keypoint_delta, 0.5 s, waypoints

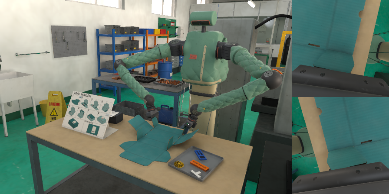R 89 725 1640, 26 95 -17, -55 0 -84, 0. L 311 726 1500, -27 95 17, 53 0 85, 0. Base. Camera 745, 1 29 96, 100 -2 0

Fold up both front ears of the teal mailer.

R480466506510497500505497492 L513466483497497509492497501 B500500500
